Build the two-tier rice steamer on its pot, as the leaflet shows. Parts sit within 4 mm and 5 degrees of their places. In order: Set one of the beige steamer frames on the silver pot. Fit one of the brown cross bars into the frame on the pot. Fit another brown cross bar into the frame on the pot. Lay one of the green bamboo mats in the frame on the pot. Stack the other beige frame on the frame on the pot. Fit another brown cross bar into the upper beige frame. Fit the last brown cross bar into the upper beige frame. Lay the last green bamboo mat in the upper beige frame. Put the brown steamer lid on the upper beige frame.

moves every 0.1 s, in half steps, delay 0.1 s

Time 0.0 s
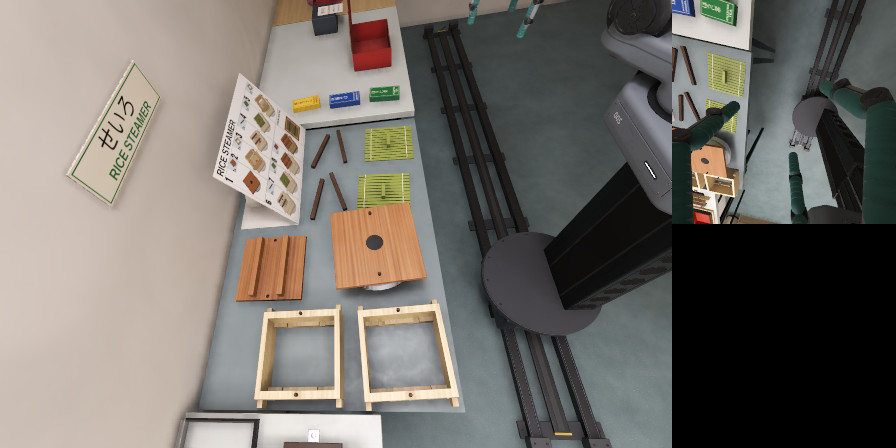C558 R586624453490599498559507581128e618521409

hold
B500504500
B500515500
B499529500
B499543500
B499553500
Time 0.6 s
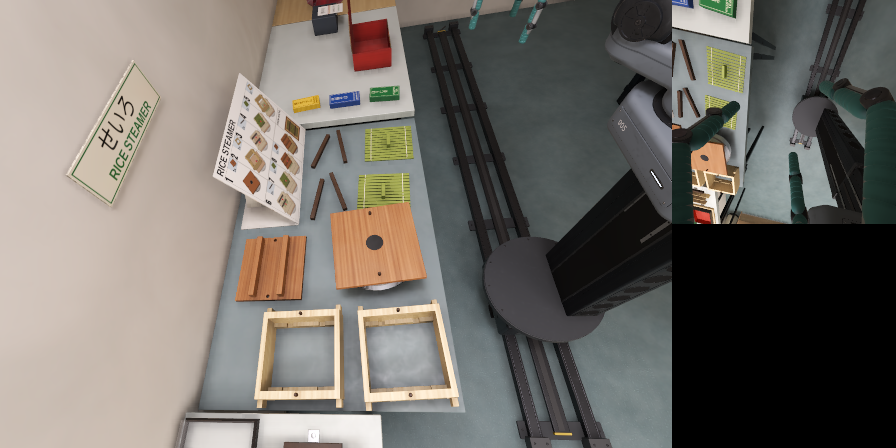C558 R586624443490599498559508581128e618521398

B499559500
B499560500
B499558500
B499552500
B499542500
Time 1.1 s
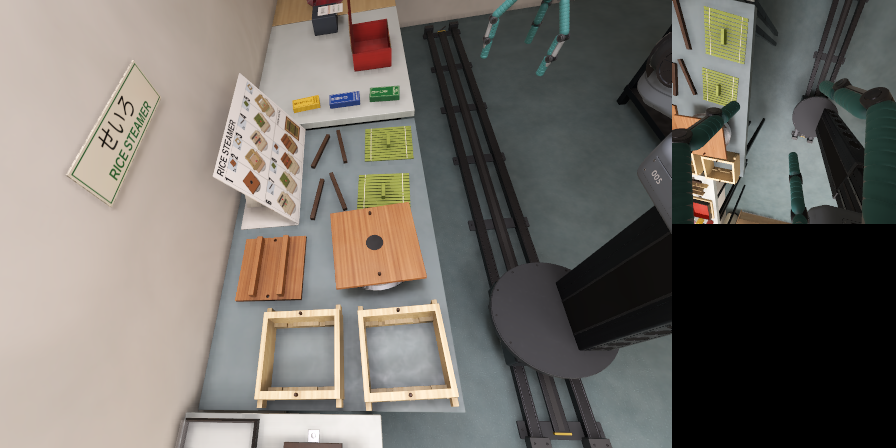C558 R585623411490599499559507581128e618521367

B500529500
B500515500
hold
hold
hold
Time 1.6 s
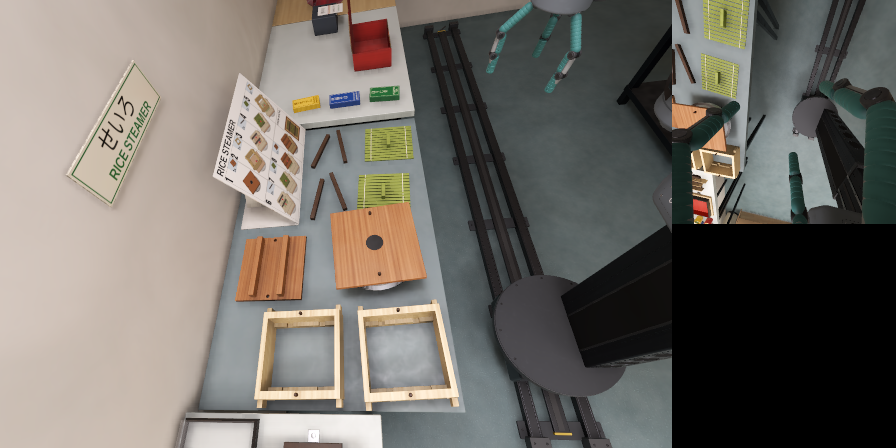C558 R585624403490599499559507581128e618521359

hold
hold
hold
hold
R488502492501496501460
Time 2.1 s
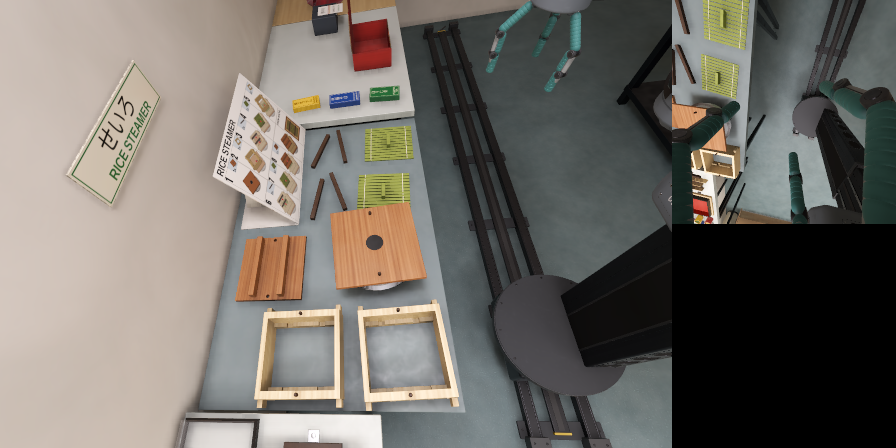C558 R585624403490599498559507581128e618521359

R475506480500490503460
R454510462503480506460
R435514447504472507460
R420518436506468508460
R416518432506466511460
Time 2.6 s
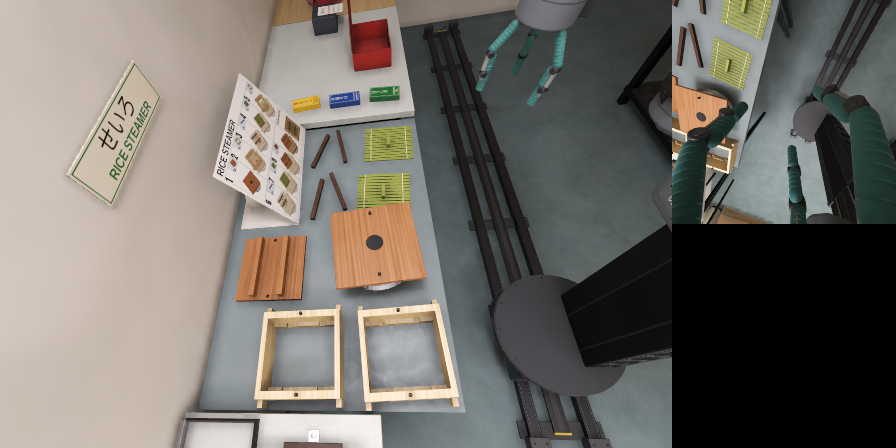C558 R572627392485599499542507591100e613521354

R417518430506464511460
R419518429506464511460
R419518429506464511465
R419518429509466511500
R420518430510466512500
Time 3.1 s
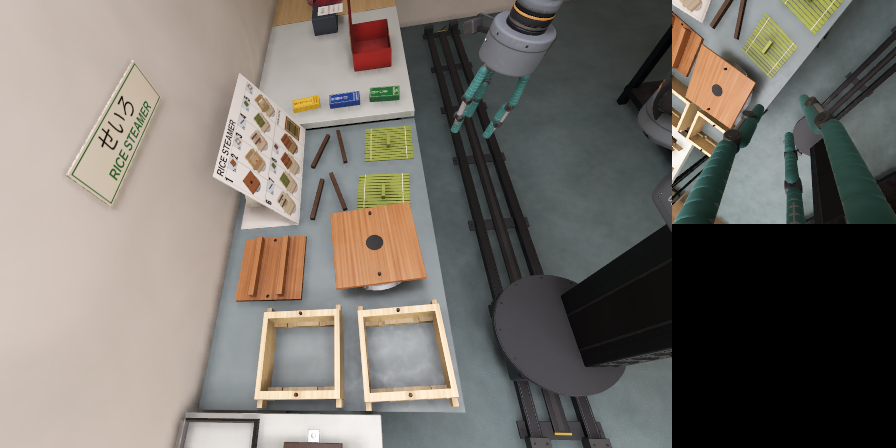C558 R550632373476597499509503600054e604521348

R421518429509464511500
R423518430509464511500
R423518430510466512500e457508484
R424518429512466511500e456510483
R427518429512466511500
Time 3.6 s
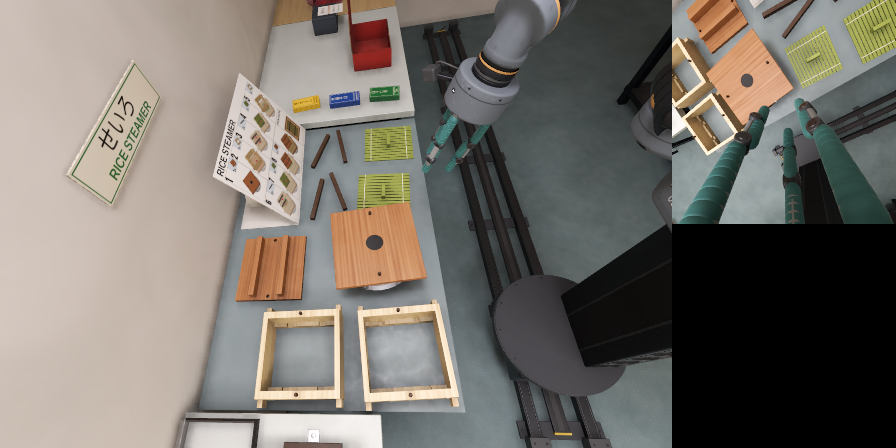C558 R530637354467595499477493597047e591523342

R427518429513466512500
R429516430513466512500
R429516430514466511500
R430516429514466511500
R430518429514466511500
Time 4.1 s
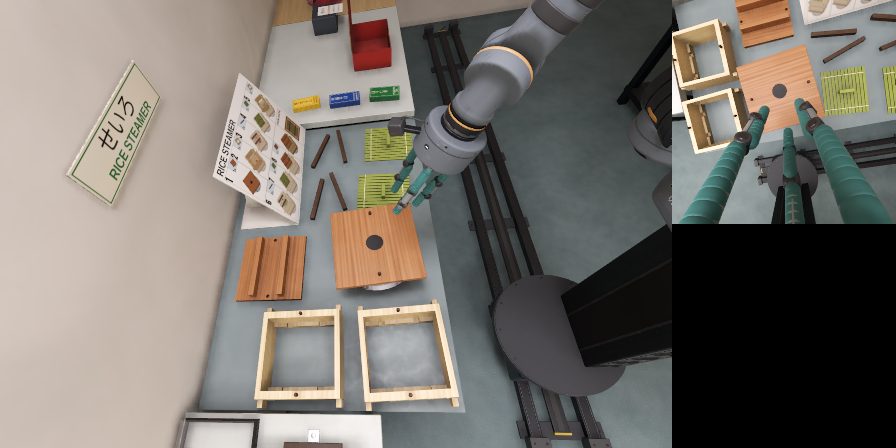C558 R511642335459591500449477583047e577527333

R433518428516468512500
R434516430516468512500
R436516428517468511500
R437518430519468509500
R437518430520470511500
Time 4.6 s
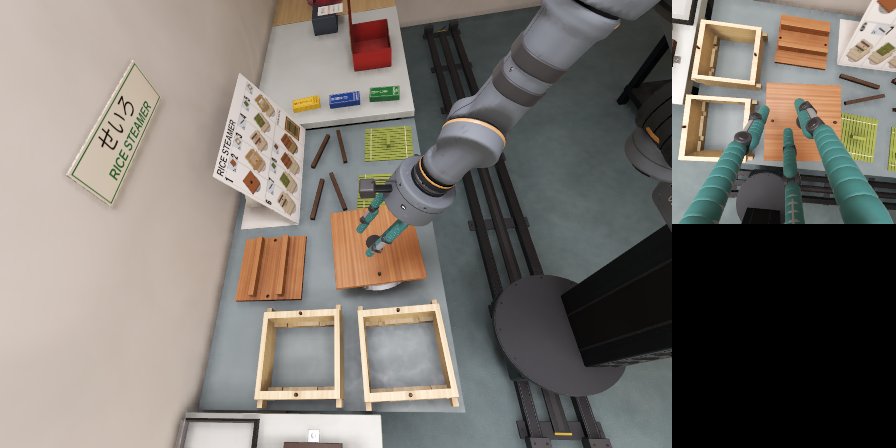C558 R494647315451587500430461560047e562533319

R440518430519470512500
R443518430519470512500
R444516431520470511500
R443516430522470509500
R444518428523470511500
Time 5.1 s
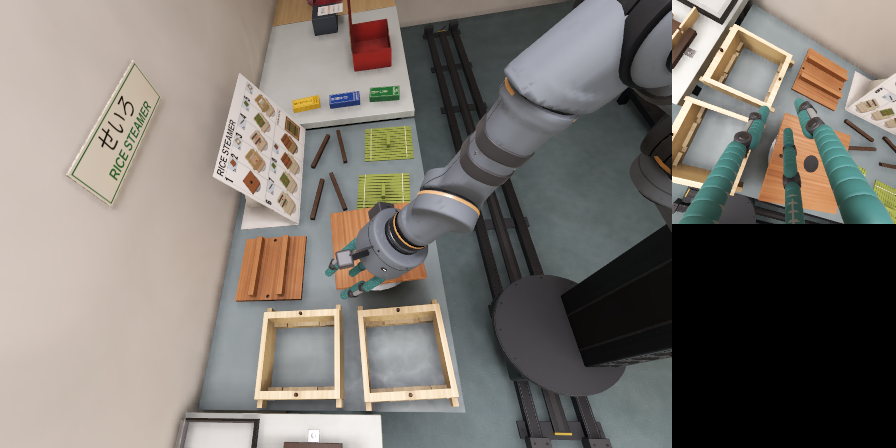C558 R478652296443582500422445530047e552542302

R446518429522470512500
R447518431522472512500
R447516431523472511500
R450518428524472509500
R450518428523472511500
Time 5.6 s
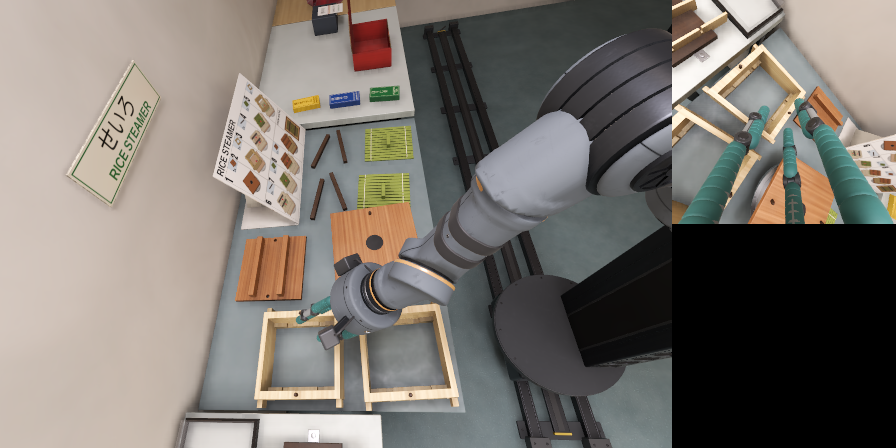C558 R464657277435576500424436496047e545553286

R451516429524474512500
R453516431524474512500
R454518429526474511500
R455518431526474511500
R460524438523478511500
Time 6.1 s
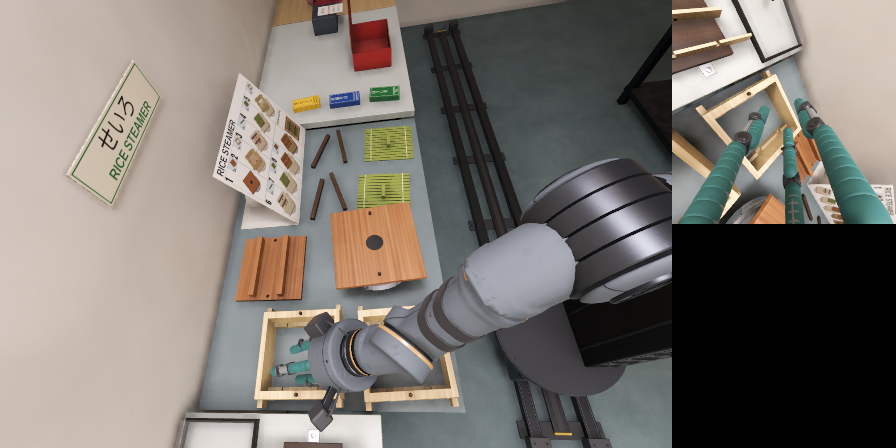C558 R452662258429570500435434462047e542567271

R466532449519482509500
R476542467513488507500
R487544482507494504500
R493538493
R496528499
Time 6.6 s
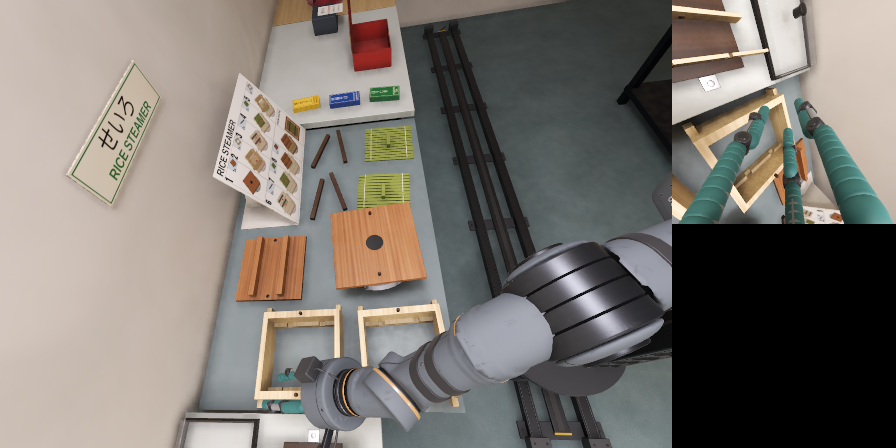C558 R447673249425567500442436449047e541582265

R499516501
hold
hold
hold
hold
R501512499499498499500
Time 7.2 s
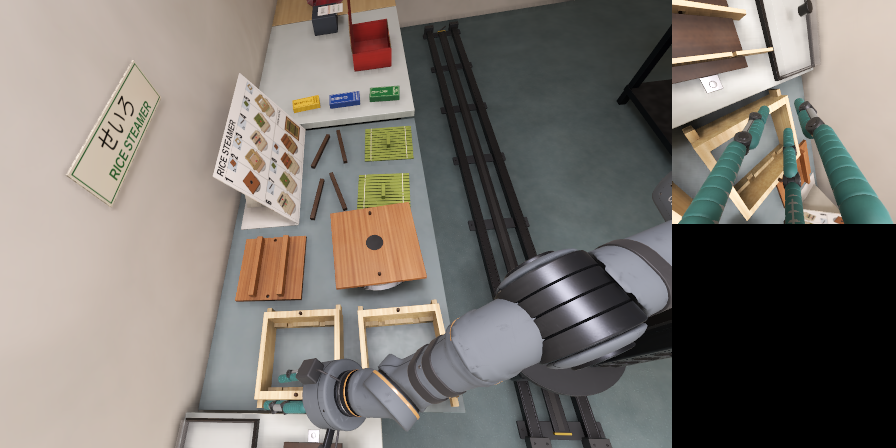C558 R447675250425566500443435450047e541584265

R503526497
R501542499
R501554499
R500562500
R499562499
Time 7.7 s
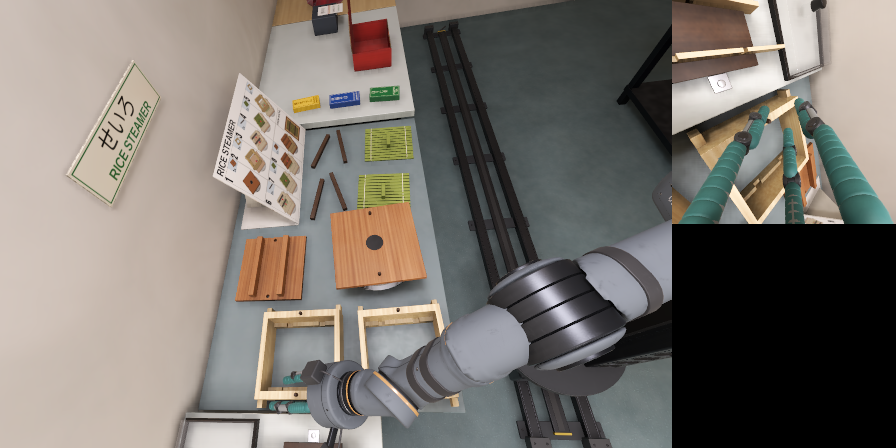C558 R447685249426567499442436450047e540594265

R500552500
R501538499
R499518499
hold
R500500500
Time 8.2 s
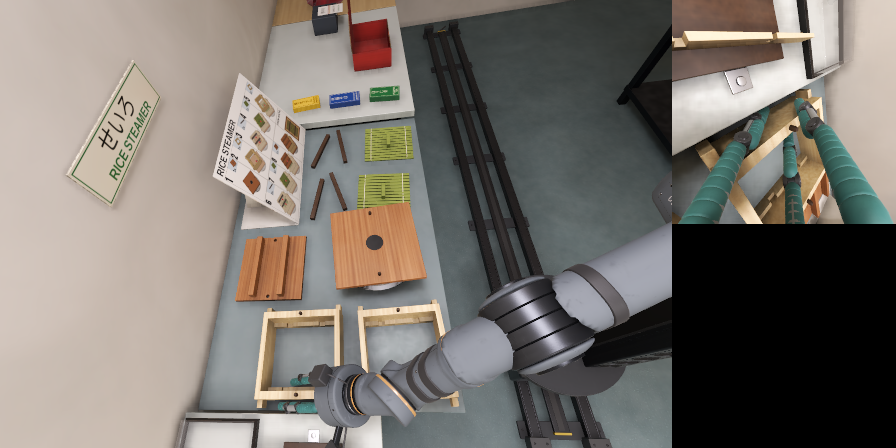C558 R447695249426567499443435450047e541604266

hold
hold
R500500500499500499460
R500500500499500499460
R500500500500500500460
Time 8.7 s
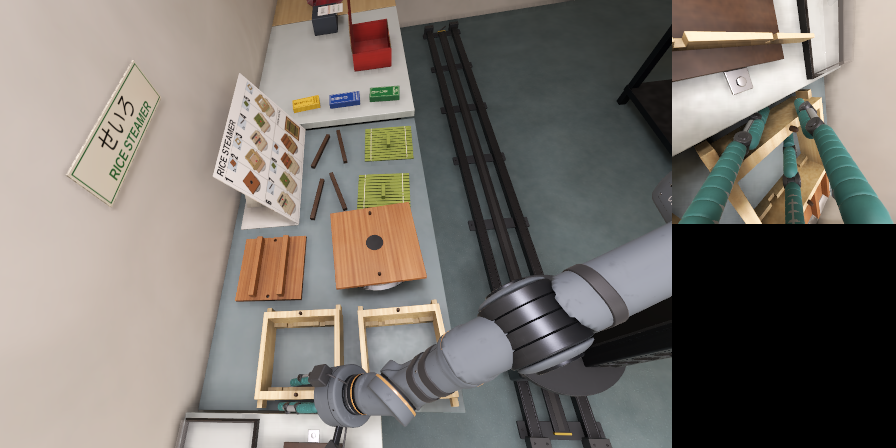C558 R447695249426567499442435450043e541604266

R500500500500500500461
hold
hold
R500498500
R500488500500500500500
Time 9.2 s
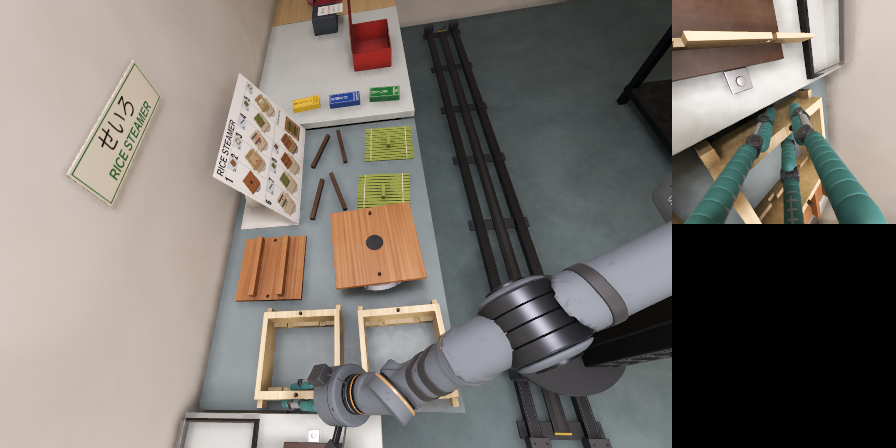C558 R447695249426567499442436450026e541603266

R500472500
R503442500
R508418500
R514402497
R520400497
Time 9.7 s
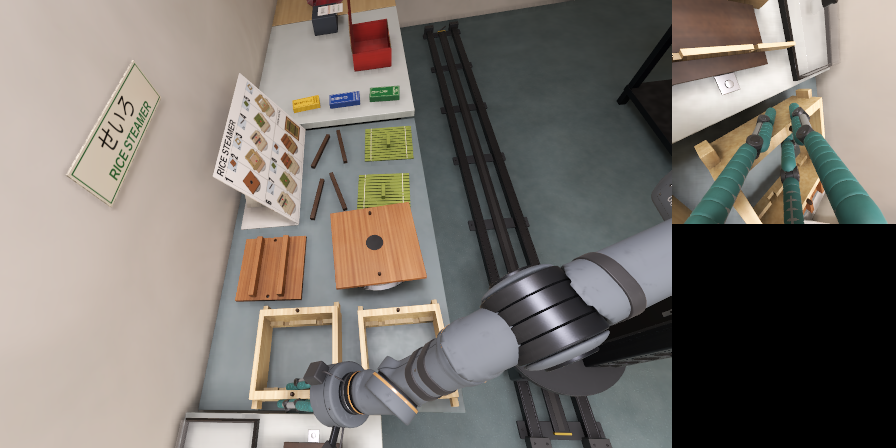C558 R448682249426567498442435451026e540586265

R531412493503498500500
R545430490
R565454484504496501500
R581474478504496501500
R595486474503496500500
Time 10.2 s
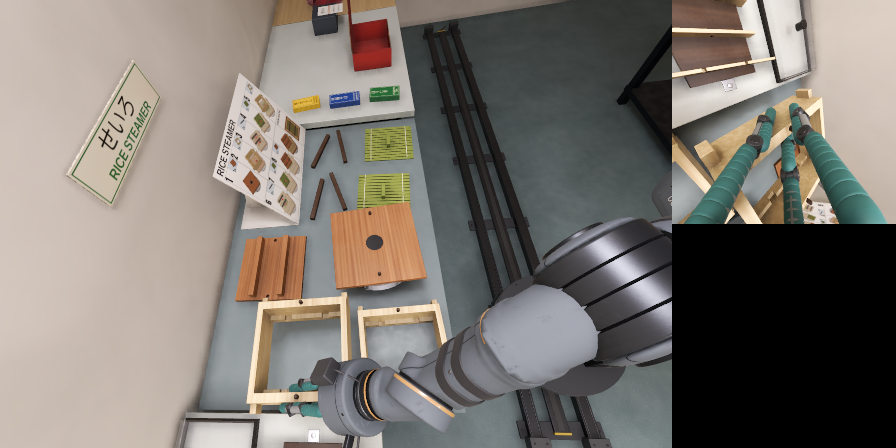C558 R460664246426567497443435449026e547565262

R600490473503496500500
R602490473503496500500
R600492473503496500500
R587492478503496500500
R573494481503496500500
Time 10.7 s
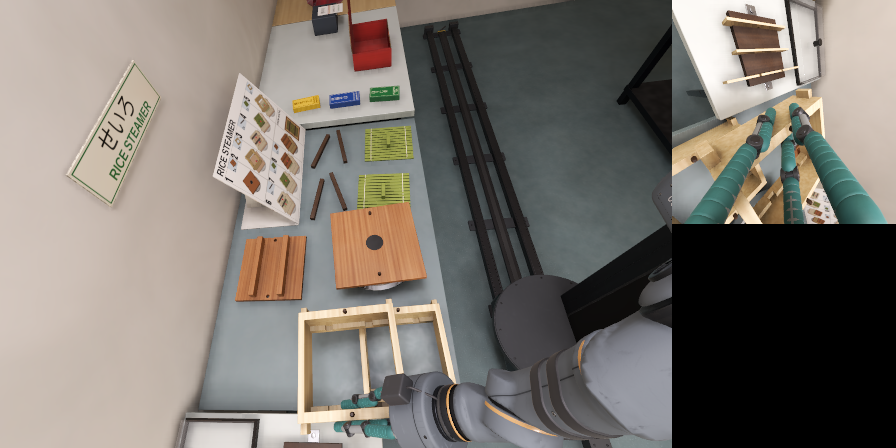C558 R486661239426567494445435447026e557555253

R552496489
R534498493
hold
R504498498
hold
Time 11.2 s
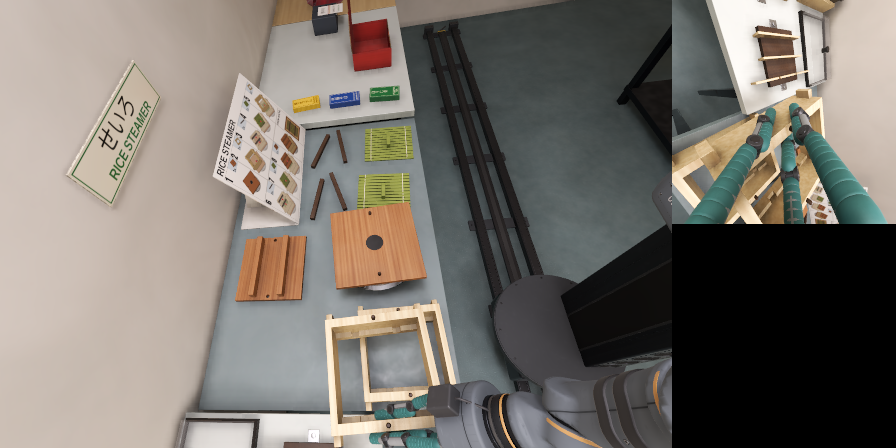C558 R496661237426567493446435446026e561553250

hold
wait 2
R501498501504498501500
hold
hold
B500499500
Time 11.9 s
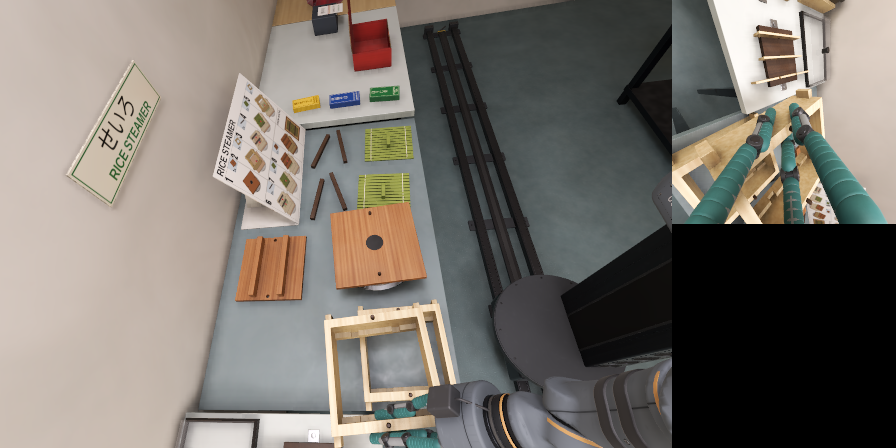C558 R496661237426567493446436445026e561553250

B500493500
B500483500
B501471500
B501460500
B501451499
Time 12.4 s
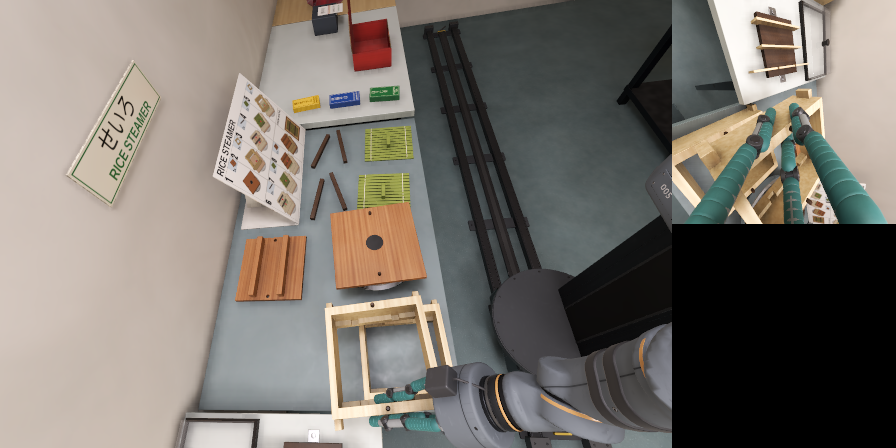C558 R496661248426567494446436445026e561553261

B501443499
B501437500
B501434500
B501434499
B502436499
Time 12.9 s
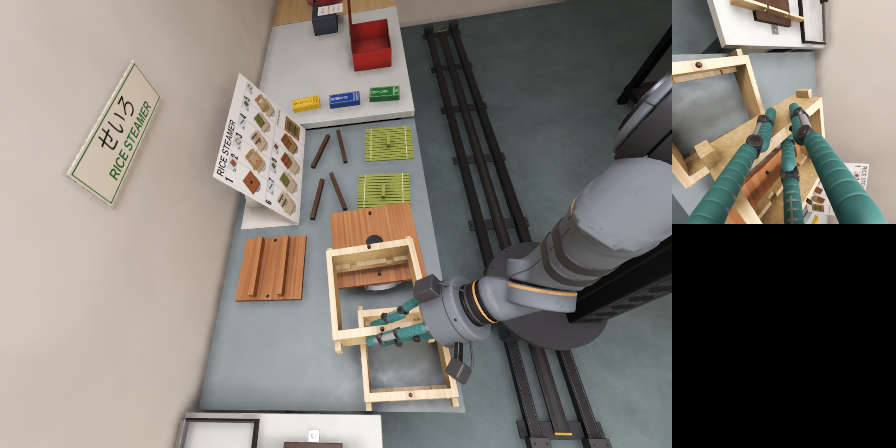C558 R496661282426567493446436445026e561553295

B502439500
B501445500
B500453500
B500463500
B501473500
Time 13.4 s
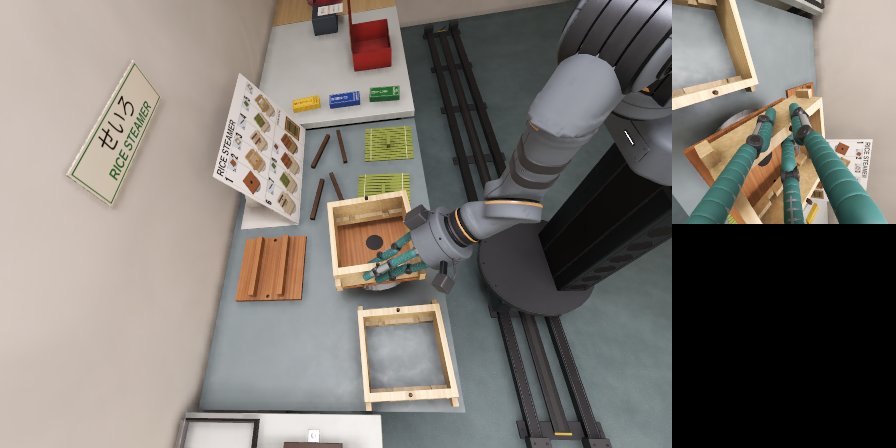C558 R497660312426567493446436445026e561553323

B501485499
hold
hold
hold
hold
